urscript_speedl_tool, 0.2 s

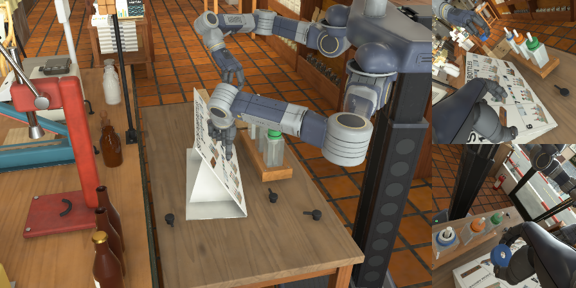R 46 587 1349, -1 100 -1, 67 0 -74, 38, tips 14 20 124, 24 73 126, 7 75 125, -10 43 56, -22 41 51. L 21 635 1015, 0 100 0, 4 0 -100, 60, tips 15 -9 125, 24 -84 126, 7 -84 126, -10 -40 66, -21 -39 60. Base. Camera 861, -1 52 85, 100 2 0

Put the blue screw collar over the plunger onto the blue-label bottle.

speedl(in_tool([-0.003, 0.000, 0.001, 0.00, 0.00, 0.00]), a=5) # right
rq_move(193) # right
set_thumb([0.000, 0.000, 0.000]) # right
set_index([0.000, 0.000, 0.000]) # right
set_middle([0.000, 0.000, 0.000]) # right
set_ring([0.000, 0.000, 0.000]) # right
set_little([0.000, 0.000, 0.000]) # right
speedl(in_tool([-0.002, 0.002, 0.001, 0.00, 0.00, 0.00]), a=5) # left
rq_move(95) # left
set_thumb([0.000, 0.000, 0.000]) # left
set_index([0.000, 0.000, 0.000]) # left
set_middle([0.000, 0.000, 0.000]) # left
set_ring([0.000, 0.000, 0.000]) # left
set_little([0.000, 0.000, 0.000]) # left
set_base([-0.065, 0.108, -0.58])
